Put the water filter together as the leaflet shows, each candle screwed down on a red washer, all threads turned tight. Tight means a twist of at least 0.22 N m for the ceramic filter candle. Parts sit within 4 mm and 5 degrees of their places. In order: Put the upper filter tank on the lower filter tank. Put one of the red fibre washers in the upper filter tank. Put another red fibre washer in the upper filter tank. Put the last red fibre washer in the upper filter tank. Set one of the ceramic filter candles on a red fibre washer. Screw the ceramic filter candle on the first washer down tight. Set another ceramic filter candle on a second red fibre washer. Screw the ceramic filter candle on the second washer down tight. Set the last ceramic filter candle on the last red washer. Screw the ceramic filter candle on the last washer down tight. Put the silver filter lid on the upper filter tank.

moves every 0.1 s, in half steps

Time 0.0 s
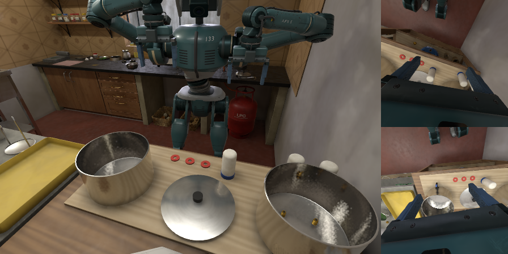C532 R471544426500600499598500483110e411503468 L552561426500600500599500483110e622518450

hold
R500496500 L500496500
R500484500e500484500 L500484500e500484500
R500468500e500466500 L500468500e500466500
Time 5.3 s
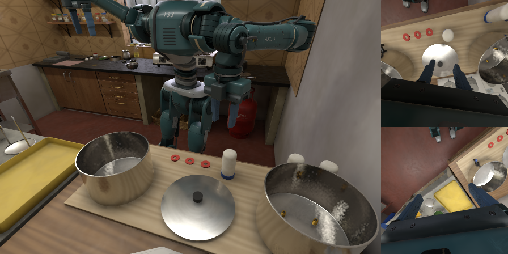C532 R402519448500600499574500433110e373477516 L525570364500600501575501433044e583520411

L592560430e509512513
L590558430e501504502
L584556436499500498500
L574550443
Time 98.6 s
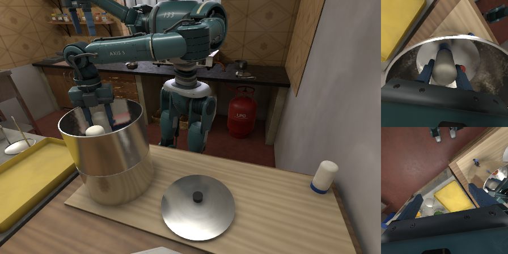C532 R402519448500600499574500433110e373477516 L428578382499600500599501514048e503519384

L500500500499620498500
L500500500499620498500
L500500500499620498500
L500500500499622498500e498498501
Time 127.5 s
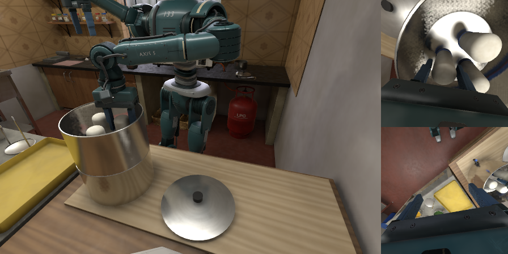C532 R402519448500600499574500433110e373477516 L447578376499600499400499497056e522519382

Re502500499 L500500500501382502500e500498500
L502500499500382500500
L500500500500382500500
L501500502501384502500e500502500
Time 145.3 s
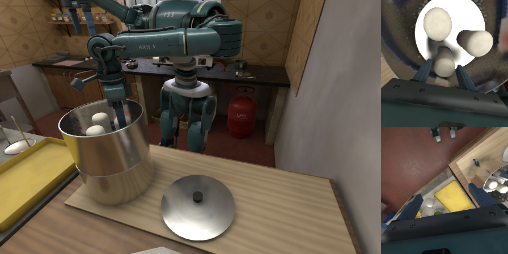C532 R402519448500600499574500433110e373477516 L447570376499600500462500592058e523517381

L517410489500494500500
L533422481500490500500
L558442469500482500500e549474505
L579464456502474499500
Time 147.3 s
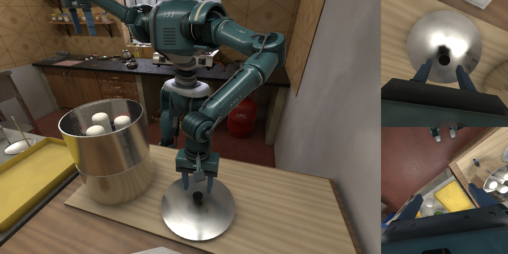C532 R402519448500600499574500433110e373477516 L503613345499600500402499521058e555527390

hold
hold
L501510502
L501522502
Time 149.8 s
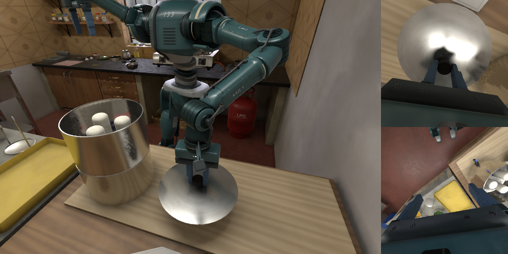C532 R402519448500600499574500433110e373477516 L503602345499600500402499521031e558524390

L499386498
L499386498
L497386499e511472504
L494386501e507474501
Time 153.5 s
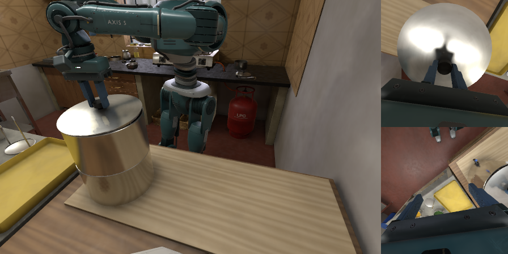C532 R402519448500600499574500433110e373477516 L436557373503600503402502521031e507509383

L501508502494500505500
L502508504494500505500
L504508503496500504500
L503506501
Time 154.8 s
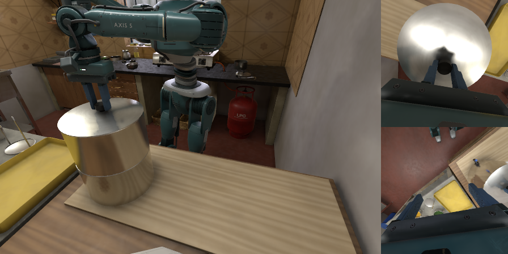C532 R402519448500600499574500433110e373477516 L436558373499600500402499521034e511511383

hold
hold
hold
hold
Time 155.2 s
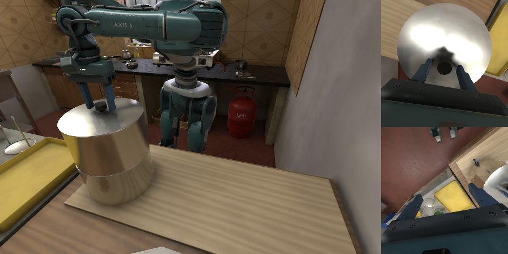C532 R402519448500600499574500433110e373477516 L436558373499600500402499521060e511511383

L500496500
L500486500
L501470502
L504456503
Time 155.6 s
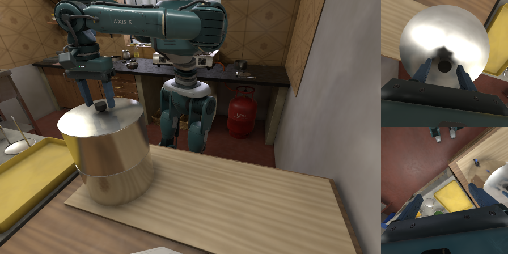C532 R402519448500600499574500433110e373477516 L436555373499600500402499521060e511509383

L515448508
L535446516
L560450526
L582458535502498499500e575482498
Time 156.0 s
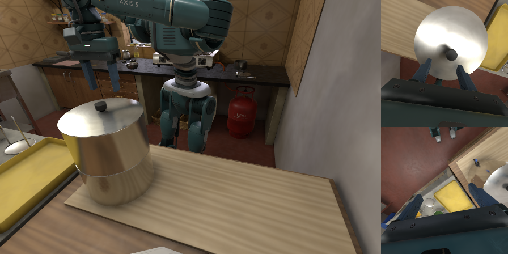C532 R402519448500600499574500433110e373477516 L444544377499600499402499521060e517505382

L588466539
L584476539502500499500
L566488530
L543498519
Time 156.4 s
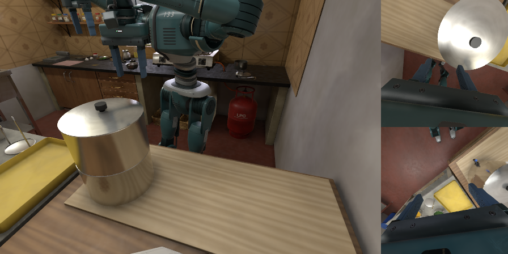C532 R402519448500600499574500433110e373477516 L461539384499600499402499521060e534504383

L521502510
hold
L503500501
hold
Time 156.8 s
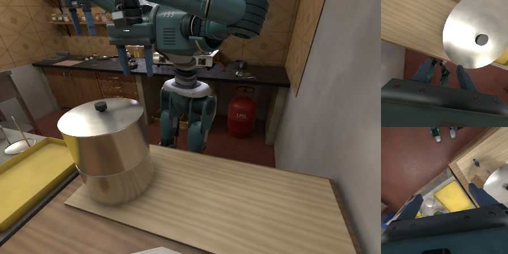C532 R402519448500600499574500433110e373477516 L464539386500600500402500521060e536505384

L500500500
hold
hold
hold
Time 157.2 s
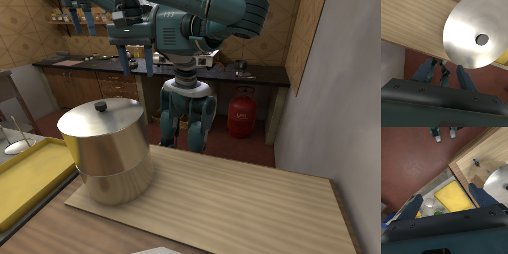C532 R402519448500600499574500433110e373477516 L464539386500600500402500521060e536505384

hold
hold
hold
hold
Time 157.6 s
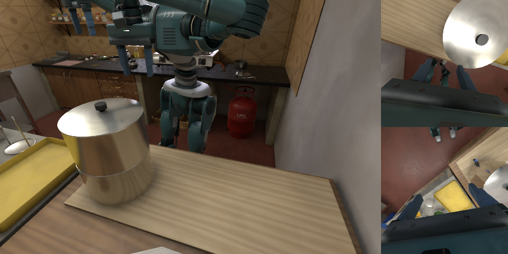C532 R402519448500600499574500433110e373477516 L464539386500600500402500521060e536505384

done
